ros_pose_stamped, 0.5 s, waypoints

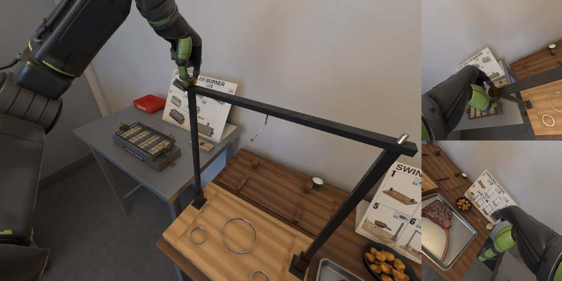R 178 -582 1150, 0 0 -100, 100 -9 0, 96, tips 15 -12 123, 21 106 124, 4 106 125, -13 107 122, -28 104 102. L 513 186 1299, 1 -1 -100, -99 14 -1, 16, tips 17 -26 124, 15 -67 125, 7 -45 69, -10 -42 62, -22 -40 56. Base. Head 16 37. Camera 104 22 1441, 77 21 -60, 27 -96 0
right_pose: {position: {x: 0.1781, y: -0.5817, z: 1.1504}, orientation: {x: -0.739, y: -0.673, z: -0.002, w: 0.001}}
right_gripper: {position: 0.0960}
right_thumb: {thumb_x: 0.0150, thumb_y: -0.0121, thumb_z: 0.1231}
right_index: {index_x: 0.0211, index_y: 0.1057, index_z: 0.1242}
right_middle: {middle_x: 0.0040, middle_y: 0.1064, middle_z: 0.1253}
right_ring: {ring_x: -0.0125, ring_y: 0.1067, ring_z: 0.1216}
right_little: {little_x: -0.0281, little_y: 0.1044, little_z: 0.1022}
left_pose: {position: {x: 0.5127, y: 0.1862, z: 1.2989}, orientation: {x: -0.656, y: 0.754, z: -0.005, w: 0.001}}
left_gripper: {position: 0.0157}
left_thumb: {thumb_x: 0.0170, thumb_y: -0.0256, thumb_z: 0.1238}
left_index: {index_x: 0.0152, index_y: -0.0675, index_z: 0.1248}
left_middle: {middle_x: 0.0065, middle_y: -0.0451, middle_z: 0.0692}
left_ring: {ring_x: -0.0103, ring_y: -0.0420, ring_z: 0.0620}
left_little: {little_x: -0.0218, little_y: -0.0402, little_z: 0.0561}
base: {forward: 0.0000, left: 0.0000, turn_left: 0.000}
head: {pan: 0.271, tilt: 0.649}

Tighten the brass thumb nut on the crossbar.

right_pose: {position: {x: 0.1781, y: -0.5816, z: 1.1504}, orientation: {x: -0.739, y: -0.674, z: 0.001, w: 0.001}}
right_thumb: {thumb_x: 0.0149, thumb_y: -0.0120, thumb_z: 0.1231}
right_index: {index_x: 0.0211, index_y: 0.1056, index_z: 0.1243}
right_middle: {middle_x: 0.0039, middle_y: 0.1063, middle_z: 0.1253}
right_ring: {ring_x: -0.0126, ring_y: 0.1067, ring_z: 0.1216}
left_pose: {position: {x: 0.5125, y: 0.1861, z: 1.2998}, orientation: {x: -0.657, y: 0.754, z: 0.000, w: 0.003}}
left_gripper: {position: 0.0000}
left_thumb: {thumb_x: 0.0103, thumb_y: -0.0387, thumb_z: 0.1220}
left_index: {index_x: 0.0213, index_y: -0.0545, index_z: 0.1221}
left_middle: {middle_x: 0.0064, middle_y: -0.0454, middle_z: 0.0676}
left_ring: {ring_x: -0.0103, ring_y: -0.0419, ring_z: 0.0613}
left_little: {little_x: -0.0210, little_y: -0.0403, little_z: 0.0553}
base: {forward: -0.0004, left: -0.0003, turn_left: 0.000}
head: {pan: 0.270, tilt: 0.650}
